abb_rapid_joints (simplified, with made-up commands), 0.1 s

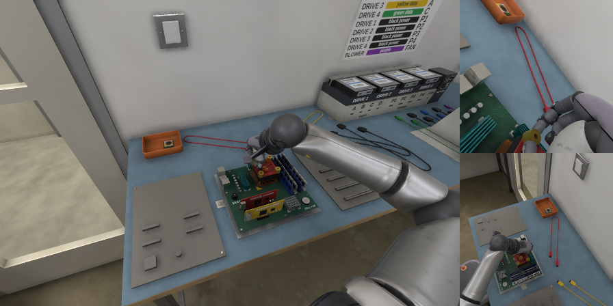R joints 159 90 34 122 72 74 -137, 452 -316 56, -1 0 -100, 99 -17 -1, 3, tips 15 27 90, 15 49 91, 5 36 59, -8 34 53. Torso joints 652. Base. Head -30 42. Camera 123 -45 476, 64 -37 -67, -50 -87 0
MoveAbsJ [158.6,89.8,34.2,121.5,72.1,73.5,-136.6], v10, fine, tool0;
g_MoveTo 3.4;
Set_thumb [14.7,26.8,89.5];
Set_index [15.3,49.0,90.7];
Set_middle [5.1,36.4,59.4];
Set_ring [-8.1,33.7,52.8];
Set_torso [651.9];
Set_base [0.0,0.0,0.0];
Set_head [-30.1,42.0];

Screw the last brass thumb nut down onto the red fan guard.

MoveAbsJ [150.2,78.3,38.3,123.2,66.5,84.1,-100.0], v500, fine, tool0;
g_MoveTo 0.0;
Set_thumb [16.2,39.8,83.5];
Set_index [18.3,36.0,83.7];
Set_middle [5.1,36.4,56.4];
Set_ring [-8.1,33.7,51.6];
Set_base [-0.1,-0.1,0.0];
Set_head [-30.2,42.0];
